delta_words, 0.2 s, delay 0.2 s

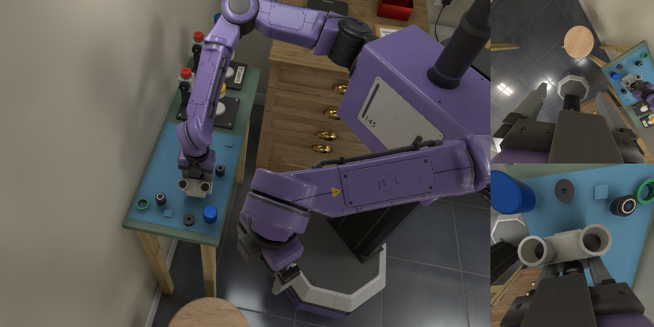R -79 949 576, 0 100 0, -99 0 12, 56. L 68 608 215, 0 100 0, -53 0 85, 94. Camera 1012, 5 83 55, 100 -6 0

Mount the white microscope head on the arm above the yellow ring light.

R right 6 up 40 away 62 ccw 17 close 10 L right 2 up 1 away 1 tipaway 0
